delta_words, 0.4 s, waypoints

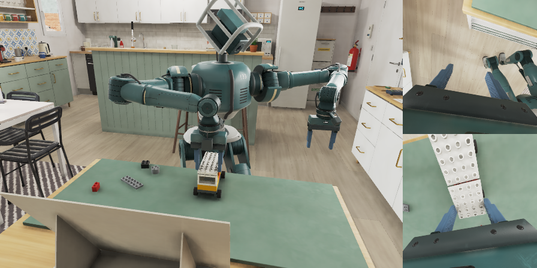R 28 427 795, 1 100 -1, 98 -1 -18, 63. L 485 438 1007, 1 100 1, -98 0 17, 75. Base. Camera 546, 0 36 93, 100 -1 0

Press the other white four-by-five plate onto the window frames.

R left 1 down 9 away 1 tipaway 1 close 11 L down 1 near 2 tipaway 0 B500500500
